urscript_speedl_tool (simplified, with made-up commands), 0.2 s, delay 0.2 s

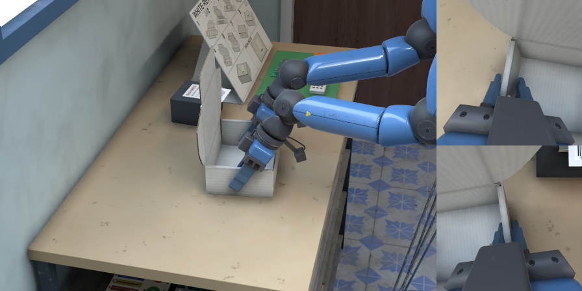R 51 949 1609, -52 85 12, 14 -5 99, 15. L 24 939 1396, -53 85 0, 14 8 99, 34. Base. Camera 976, -1 52 86, 100 2 0

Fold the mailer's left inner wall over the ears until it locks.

right: speedl(in_tool([0.000, 0.000, 0.000, 0.00, 0.00, 0.00]), a=5)
right: rq_move(231)
left: speedl(in_tool([0.000, 0.000, 0.000, 0.00, 0.00, 0.00]), a=5)
left: rq_move(232)
set_base([0.000, 0.000, 0.00])
